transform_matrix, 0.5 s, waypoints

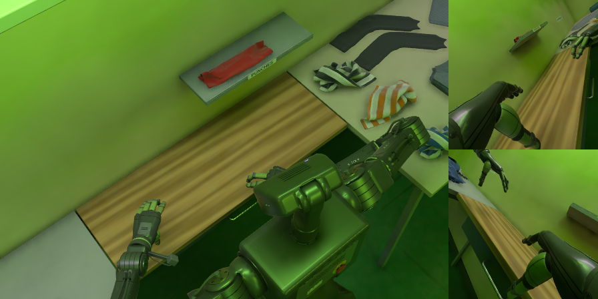R 328 -140 866, 44 31 -84, 69 48 54, 96, tips 15 -12 123, 23 101 126, 6 106 126, -10 40 67, -21 39 60. L 408 209 952, 33 -34 -88, -62 63 -47, 96, tips 15 12 123, 21 -106 124, 4 -106 125, -13 -107 122, -28 -104 103. Base. Camera -325 439 2433, 46 -31 -83, -62 -79 -5
right matrix: -0.569 0.694 0.441 0.328 0.822 0.478 0.309 -0.140 0.004 0.539 -0.843 0.866; gripper: 0.096; thumb: 0.015 -0.012 0.123; index: 0.023 0.101 0.126; middle: 0.006 0.106 0.126; ring: -0.010 0.040 0.067; little: -0.021 0.039 0.060
left matrix: -0.716 -0.617 0.327 0.408 -0.698 0.630 -0.339 0.209 0.003 -0.470 -0.882 0.952; gripper: 0.096; thumb: 0.015 0.012 0.123; index: 0.021 -0.106 0.124; middle: 0.004 -0.106 0.125; ring: -0.013 -0.107 0.122; little: -0.028 -0.104 0.103
base: 0.000 0.000 0.000

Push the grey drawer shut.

right matrix: -0.575 0.697 0.430 0.330 0.818 0.488 0.303 -0.138 0.001 0.526 -0.851 0.870; index: 0.024 0.105 0.125; ring: -0.010 0.040 0.066; little: -0.021 0.039 0.059
left matrix: -0.716 -0.617 0.327 0.408 -0.698 0.630 -0.339 0.209 0.003 -0.471 -0.882 0.952; ring: -0.012 -0.107 0.122; little: -0.028 -0.104 0.102
